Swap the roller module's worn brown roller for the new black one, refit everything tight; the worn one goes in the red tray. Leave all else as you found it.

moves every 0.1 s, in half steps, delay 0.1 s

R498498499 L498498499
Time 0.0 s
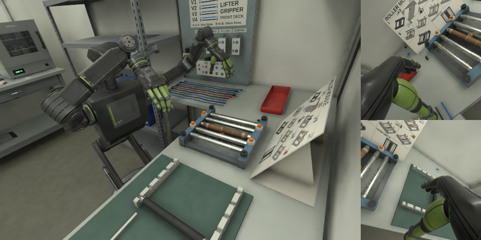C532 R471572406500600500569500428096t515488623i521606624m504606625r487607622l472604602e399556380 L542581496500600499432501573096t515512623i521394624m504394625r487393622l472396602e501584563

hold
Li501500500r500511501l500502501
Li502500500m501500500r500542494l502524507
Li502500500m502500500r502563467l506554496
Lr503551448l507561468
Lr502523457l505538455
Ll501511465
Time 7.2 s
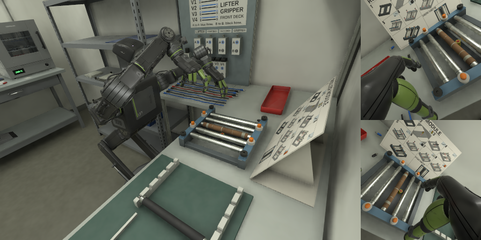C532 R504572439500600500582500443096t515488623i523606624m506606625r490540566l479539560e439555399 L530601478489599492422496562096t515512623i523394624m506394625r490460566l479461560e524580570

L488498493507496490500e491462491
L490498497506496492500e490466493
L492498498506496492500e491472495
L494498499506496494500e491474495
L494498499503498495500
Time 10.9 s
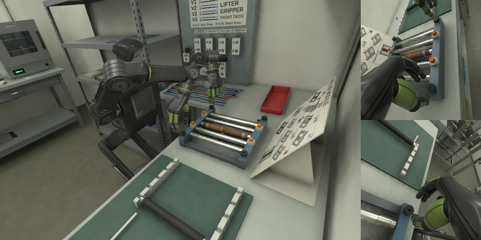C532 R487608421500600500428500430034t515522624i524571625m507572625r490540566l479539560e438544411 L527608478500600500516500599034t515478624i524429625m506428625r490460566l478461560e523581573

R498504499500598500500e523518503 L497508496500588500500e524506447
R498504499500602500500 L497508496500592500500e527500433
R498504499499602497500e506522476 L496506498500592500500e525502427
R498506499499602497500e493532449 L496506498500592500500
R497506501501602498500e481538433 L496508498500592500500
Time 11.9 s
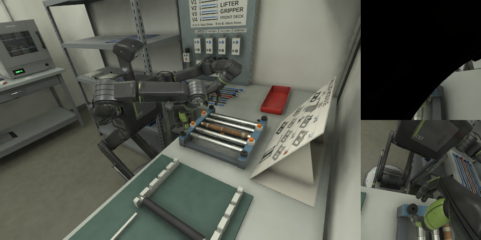C532 R488612421499600499458500591034t515522624i524571625m507572625r490540566l479539560e432554395 L527615477499600499597500474034t515478624i524429625m506428625r490460566l478461560e532583538

R497506501499600497500e416498458 L497516501501550498500e485450469
R497512501499594497500e419500464 L499508502500528500500e490472481
R497522501500586496500e428504469
R499524502499574497500e442508476
R499518502499556497500e459500487 L499498502
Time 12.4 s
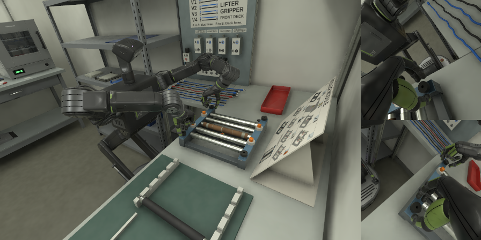C532 R488616421499600500543501590034t515522624i524571625m507572625r490540566l479539560e411554383 L527618477499600500585500447034t515478624i524429625m506428625r490460566l478461560e529573531

R498508504501532498500
hold
hold
hold
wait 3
R499498502498500499500
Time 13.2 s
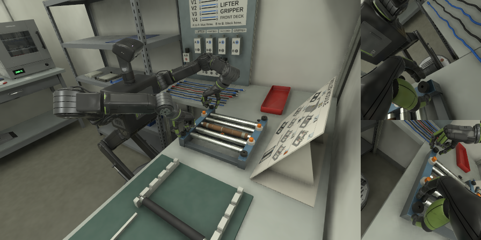C532 R488618422500600500560500580034t515522624i524571625m507572625r490540566l479539560e406554382 L527618477499600500585500447034t515478624i524429625m506428625r490460566l478461560e530573532

hold
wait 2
Rt500504500i500496500m500496500 Lt500496500i500504500m500504500
hold
Rt500504500i500496500m500496500 Lt500496500i500504500m500504500
Rt500503500i500496500m500496500 Lt500496500i500504500m500504500
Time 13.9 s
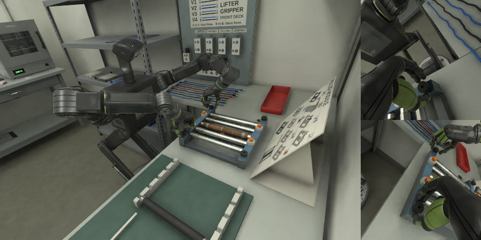C532 R488618422500600500560500580029t515525624i524568625m507569625r490540566l479539560e406554382 L527618477499600500585500447029t515475624i524432625m506431625r490460566l478461560e530573532

Rt500499500i500496500m500496500 Li500504500m500504500
Ri500496500m500496500 Lt500499500i500504500m500504500
Ri500496500m500496500 Lt500502500i500504500m500504500
Rt500499500i500496500m500496500 Li500504500m501500500
Ri500496500m499500500 L499498502t500496499i500501499m500501499
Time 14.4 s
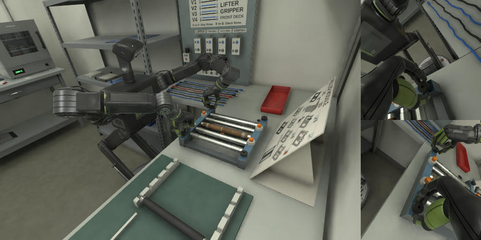C532 R488618422500600500560500580023t515524624i524562625m507563625r490540566l479539560e406554382 L527618477499600500585500447022t515474624i524437625m506436625r490460566l478461560e530573532

Rt500501500i499500500m499499500 L499498502t501485496i499505498m500506497r500500497l501500498
Rt501511498i499496499m499495498r500500499l500500499 Lt502477493i498509497m499510496l501500497
Rt501518495i498493497m500492496r500500497l501500497 Lr500500497
R497498501500476500500t501515496m500493497 L497498501500482500500i498509497m500510496r500500497l501500497
R497498501500432500500t501516496i499492497m500492497r500500497l501501497 L497498501501448498500t501480494i498510497m500510496r500500497
R499498502500400500500r500500497l501500497 L497498501500424500500t502479493r500500497l500500498e500502552
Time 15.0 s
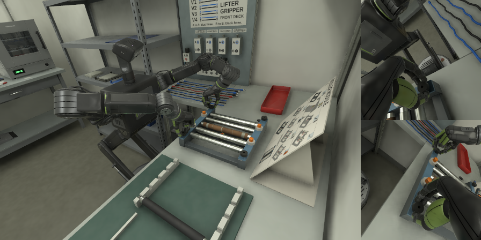C532 R488618422500600499554500584019t516527624i523561625m506561625r490540564l479539558e407555382 L527618477500600500588500452018t515471624i523439625m506437624r490460563l479461557e530573533

R499498502500390500500t501516495i499491497l500500498 L499498502498416499500t502478493m500511496r500500497l500500498
R499498502502390501500t500519494i498490497m500491496r500500497l500500498 L499498502498416499500l500500498e495502570
R499498502499390502500t500522493i498489496m499490495l500500498 L500498500500416500500t502477492i499511496r500499497l500499498
R499498502499388502500t500523493m499489495r500501497l500501498 L500500500500416500500m499512495l500499498e486500574
R501498503499388502500i498488496l500501498 L500500500498416499500
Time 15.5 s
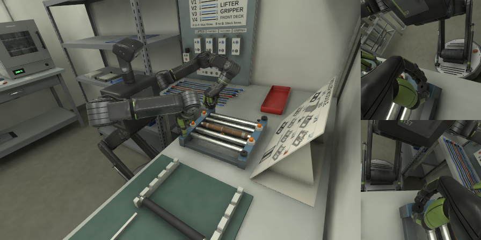C532 R488618421501600500460500592018t516528624i524561625m506561625r490540559l479540554e429566385 L527618477500600500597500525017t515470624i524439625m507437625r490460559l479460553e529573549

R501496503500390500500r500501498l500501498e567504553 L500498500498416499500e477498574
R501498503500390500500r500501499e551482558 L502498501500416500500r500499499l500499499
R501498503498390499500e534450568 L502500501501414498500
R501496503498388499500e518442564 L502500501499414497500
R501496503497388501500t499521492r499501499l500501499e505448550 L501500503499416497500r499499499e473500547
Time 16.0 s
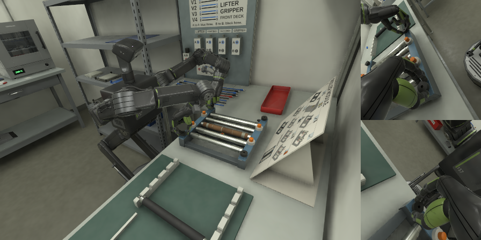C532 R488618421501600501401501513018t517528624i524561625m506561625r490541557l478541551e444563399 L527618477499600501550500587017t515470624i524439625m506437625r490459557l478459551e522572568

R501496503497390501500e492454537 L502500501501416498500
R501498503500390500500 L502498501501416498500
R500498504500388500500t498520493i498487495r500501499e472472494 L501498503501416498500
R500496504500390500500 L501500503501416498500e490474497
R498498504501392498500 L501500503501418498500e506488480
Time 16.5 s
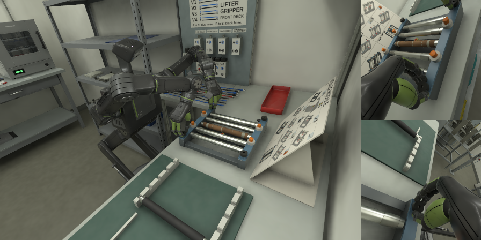C532 R488618421499600501439500421017t516529623i524561625m506562625r490542556l478542551e442553405 L527618477499600500473500596017t515470624i524439625m506437625r490458556l478459551e516568576

R498498504501392498500e441472471 L501498503503418499500
R498498504501390498500e432476466 L501498503503416499500
R497498505501388498500 L501498503504414497500
R497498505501388498500e426534422 L501498503504412497500
R497498505501388498500 L500498504503414499500
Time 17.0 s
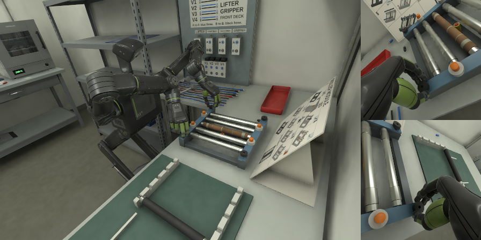C532 R489618421499600500535501406017t515529623i524561625m506562625r490543555l478542551e426549395 L527618477499600499413500550017t515470624i525439625m506437625r490458556l478459551e516558565

R495498504503388499500 L502498505503414499500
R495498504500392500500 L500498504503416499500
R495500504501400498500e433556451 L500498504503422499500
R497498505501410498500 L499498506503432499500
R498498504501444498500 L499498506501458498500
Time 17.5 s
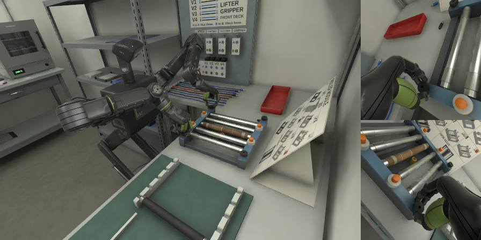C532 R489618421499600499598501478017t514529623i524560625m505562625r490543555l478542551e407564377 L527618477500600500403500475017t516470624i524439625m506437625r490458556l478459551e514546543

hold
hold
hold
R499498502503506499500t500511497i499495498m500494497 L498498504502508501500t501488497i499505499m500506498
R499498502500518500500t501500500i500500501m500499500 L498498504502518501500t499500500i500501500m500501500
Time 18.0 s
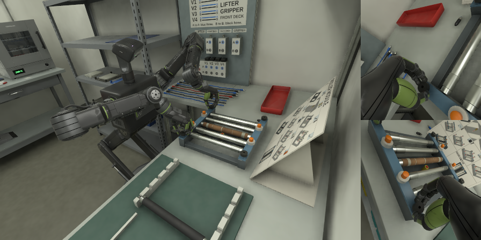C532 R488618421500600499600500503017t514528623i524560625m506562625r490543555l478542551e403568374 L527618477501600499410500457017t516470624i524439625m506437625r490458556l478459551e513545538

R499500502499548502500t500498500i500502500m500502500 L498498504501540503500t500502500i500498500m500498500e502506535
R499500502500578500500t500496500i500504500m500504500 L499498502501562503500t499504500i500496500m500496500
R498498504500596500500t500494500i500509500m500508500r500499502l500499501e560440550 L498498504500576500500t499506500i500492500m500493500r500501502l500501502
R499496502498606499500t501496501i500510500m500508500r500498506l501498505 L496500503500582500500t498506500i499492500r501503503l500501504
R500496500498608499500t501499501m500505500r500499504l500499504 L497500501500584500500t499503500i499495500r500501506l500501503
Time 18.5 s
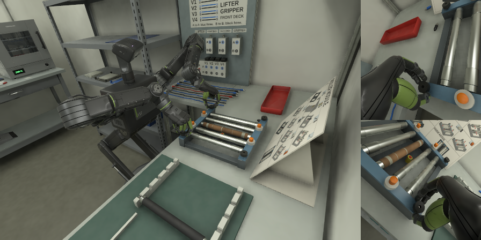C532 R488618421499600501588501452027t514524624i524565625m506567625r490542556l478542551e411559380 L527618477500600500400500498027t516475624i525434625m506433625r490458556l478459552e515549549

R500498500499608502500i500502500m501501500r500499503l501498504e582458575 L500500500499584502500t499500500r500500504l501501505e507556585
R500498500499610502500r500499505l501499504 L500498500497584501500r500500503
R499498502498610499500l501499504 L497498501498584499500r500500502l501501504
R497498501498610499500r500500504e564496559 L497498501500582500500r500500502l500500502
R498498499500610500500l500500502 L498498499500582500500r500500502
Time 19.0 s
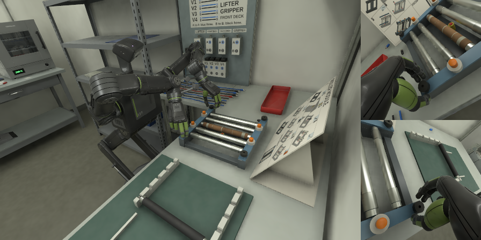C532 R489618422500600500504500400033t515523625i524571625m507571625r490540564l479539558e432550398 L527619477500600500428500570033t515477624i524429625m506429625r490460563l479461558e517564571

R498500499500608500500 L498498499497584501500r500500502
R498500499500608500500e540518528 L498498499497584501500r500500502
R498498499500608500500 L498498499500584500500
R496498498501608498500 L498498499500584500500e518514478
R496500498501608498500 L496498498500584500500
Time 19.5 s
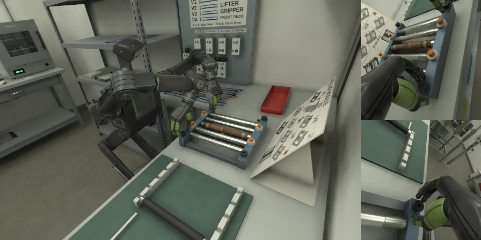C532 R489618422500600500416500445033t515523625i524571625m507571625r490540566l479539560e444553407 L527618477500600500498500600033t515477624i524429625m506429625r490460566l478461559e519575575

R496500498500608500500e500514487 L496498498498584499500
R496498498500608500500 L498498499500584500500
R497498501499608497500e474514455 L497498501500584500500e526500439
R497500501501608498500e460524434 L496498500500584500500
R496500500501608498500 L496498498500582500500
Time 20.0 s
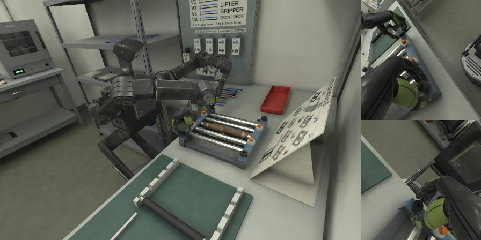C532 R489618422500600499410501543033t515523625i524571625m507571625r490540566l479539560e442557401 L527618477500600500570500572033t515477624i524429625m506429625r490460566l478461559e526577563

R496498498500608500500 L498498499500582500500
R496498500501608498500e421492449 L497498501500584500500e515500424
R495498502499608497500e411492451 L497498501500584500500
R495496502499608497500e407494458 L496498498501582498500
R496496500499608497500e407492467 L498498499501582498500
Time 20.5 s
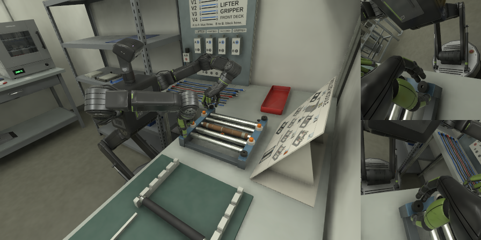C532 R489618421499600499489501599033t515523625i524571625m507571625r490540566l479539560e423557387 L527618477499600499600501501033t515477624i524429625m506429625r490460566l478461559e531577544

R497498501499606497500 L499498502501582498500e494480438
R498496504500574496500e442472503 L499498502501558498500e490472459
R498496504500532496500 L499498502501524498500
hold
R499500502
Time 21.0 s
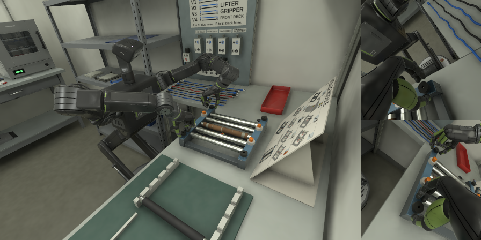C532 R489618421500600500560500580033t515523625i524571625m507571625r490540566l479539560e406552384 L527618477500600500585500447033t515477624i524429625m506429625r490460566l478461559e530573531

hold
hold
Rt500506500i500495500m500495500 Lt500495500i500504500m500505500
L497496501
R499496502i500495500m500495500e501508494 Li500504500m500505500
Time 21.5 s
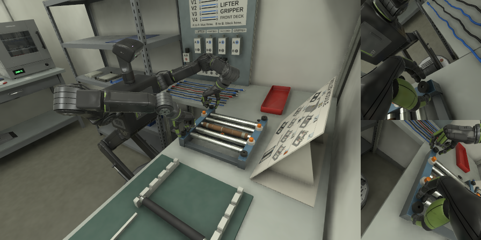C532 R489618421500600500560500580031t515524625i524570625m507570625r490540566l479539560e406552384 L527618477500600500585500447031t515476624i524430625m506430625r490460566l478461559e530573531

Rt500500499i500495500m500495500 Lt500496500i500504500m500505500
Ri500495500m500495500 Lt500501500i500504500m500505500
Ri500495500m500495500 Li500505500m500505500
Ri500495500m500495500 Li500505500m500500499
Ri499499500m500499500 Li500505500
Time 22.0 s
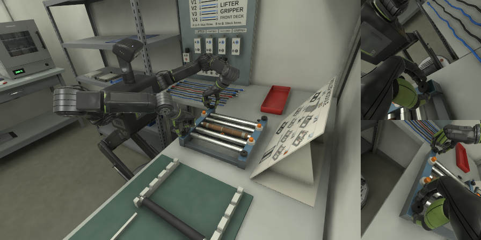C532 R489618422500600500560500580022t515525624i524562626m507562625r490540566l479539560e406553383 L527618477500600500585500447022t515474625i524437625m506437626r490460566l478461559e530573531

Rt501507499i499498499m500498499r500500499l500500499 Lt500495499i499501499m500504499
Rt501513497i499496498m499496497r500500497l501500497 Lt501490498i499503498m500507498r500500498l501500498
R498498499500486500500t502515497i499494498m499494497 L500498500500490500500t501489497i499504498r500500497
R497498501499446502500r500500497l501501497 L500498500498458499500t501490498l501499497
R499498502499408502500t501513497i499492498m500493498r500500497l501500497 L499498502498430499500r500500497e500496547
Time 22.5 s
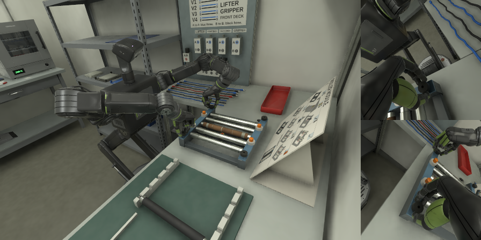C532 R489618421500600500552500585019t515528624i524562625m506561625r490540563l479539557e407554382 L527618477500600500588500453020t515472624i524438625m507438625r490460564l479460557e530573532

R499498502500392500500l500500498 L499498502500418500500i499505499m499507498r500500497l500500498
R499498502502390501500r500500497l500500498 L499498502500414500500t501490497m499508497l500500498
R499498502502390501500 L499498502500414500500t501488497i499506498m499509497r500500497l500500498e491500572
R500498500500390500500t499513497r500501497l500501498e588514547 L499500502498414499500t501487497i499507498l500499498
R498498499498390499500 L500498500498416499500r500499497l500499498
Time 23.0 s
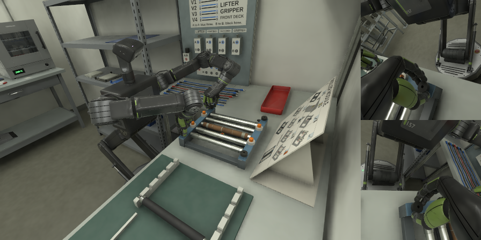C532 R488618422500600501456499590018t516528624i524562626m506560625r490540559l479540554e429565385 L527618477500600501596500528019t515472624i524438625m506438626r490460560l479460554e529573548

R500498500497390501500 L500498500500416500500i499506498l500499498
R501500498499390502500i498491497r500501499l500501498e556500552 L500500500500414500500m500509496r500499498l500499498e473498572
R501498498498390499500e538466561 L499500502498414499500
R500498500498390499500e521446563 L499498502498416499500
R500498500498390499500t499511497r499501499l500501500e508452549 L499500502500416500500r499499499
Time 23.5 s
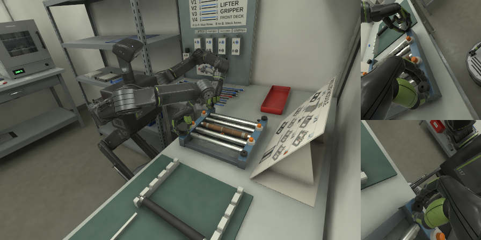C532 R488618422500600501400500508018t516529624i524563626m506561626r490542557l478541551e444564398 L527618477500600500547500588019t515472624i524438625m507437626r490459557l478458551e523572567

R503498499498390499500e495458536 L499500502501414498500e477498540
R503498499498390499500e482450529 L499498502501414498500
R502498501498392499500e471454512 L499498502500418500500
R502498501499392497500 L499500502500420500500
R502498501501394498500 L497500501501418498500e499480486
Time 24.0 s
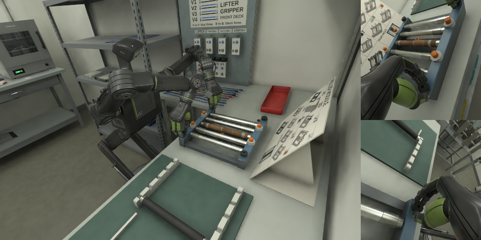C532 R488618421499600500441500419018t515529624i524563626m506562626r490542556l478542551e442552407 L527618477499600500471500596019t515471624i524438625m507437625r490458556l478458551e516568576

R502498501501394498500 L497498501504418497500e509482471
R501498503501392498500e440492455 L499498502503416499500
R501498503502390496500 L499498502501414498500
R500500504502388496500 L499498502501416498500
R500500504501388498500 L497498501501416498500t501489497i499505499r500499500e491438414
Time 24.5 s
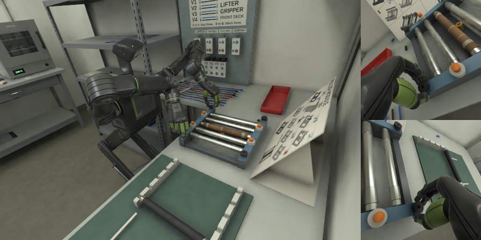C532 R488618421499600500536501407018t513528624i524562626m506561626r490542556l478542551e428550395 L527618477500600500412500548019t515471624i524438625m507437625r490458556l478458551e516559567

R500500504503388499500 L499498502501414498500t500492498i499503499m499508497
R499500506503388499500 L499498502500416500500i499504499m499509497
R499500506501394498500t503512497m500493497r500501499 L497498501502420501500i499503499m499508497e486464416
R497500505501402498500 L498498504502424501500
R497498505501432498500 L498498504500448500500t501490497i499504499m499509496
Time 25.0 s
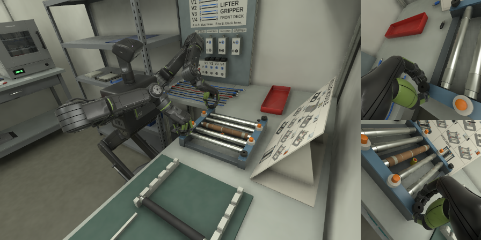C532 R489618421499600499598501481018t513527624i523561625m506560625r490543556l478542551e408563377 L527618477500600500404500473019t515472624i524438625m506437626r490457556l478458551e514546544

R497500505501470498500 L496498503500478500500
L498498504500496500500
Lt500489497i499505499m500510496
R499498502500500500500 Lt500488497
hold
hold
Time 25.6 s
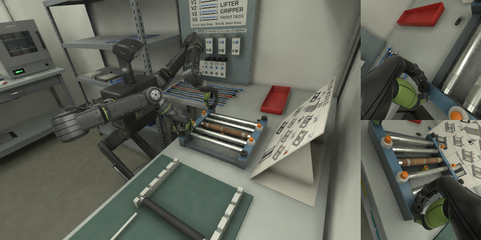C532 R489618421500600500600500504018t514527624i524561625m506560625r490543556l478542551e403569374 L527618477500600500410500457019t516472624i523438625m506438625r490457556l478458551e513544538

Rt503514496 Lt499487497
hold
R498498504500504500500t501507499i500496499m500497499 L497498501500504500500t500494498i500503499m500505498
R497500505500510500500t499500500i500499500m500499500 L497498501500512500500t500500499i500501500m500501500
R497500505500532500500t500498500i500502500m500502500 L497498501500530500500t500502500i500498500m500498500
R497500505499566502500t501496500i499504500m500504500 L497498501499552502500t500504500i500496500m500496500
R498500504499590502500t502494500i500510500m500510500r500499502l500499501 L499498502499570502500t499506500i500492499m500492499r500501502l500501501
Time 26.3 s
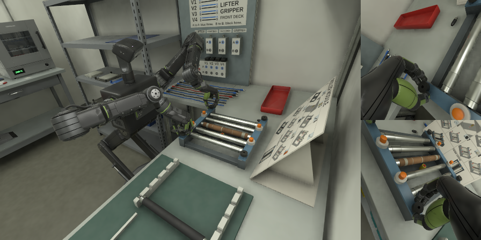C532 R489618421500600500600500492021t513526624i524562626m506562626r490543556l478542551e405567375 L527618477500600501406501466021t516473624i524437626m506437626r490457556l478458551e513545540

R499498502500602500500t501496500m500509499r501496503l501498505e569438554 L499498502497578501500t499504500i500492499m500492499r500501504l501502505e511532583
R500498500498608499500t501500500i500505500m500507499r500499505l500499503 L499498502498582499500t499501500i500495500m500495500l500501503
R499496497498612499500m500501500r500499503l501499505 L499500502500584500500i500499500m500499500r500501506l501501505
R499496497498612499500r500501505l501499504e581464574 L499500502500584500500l501501504
R498496499497610501500 L498498499497582501500i500501500m500501500r500501505
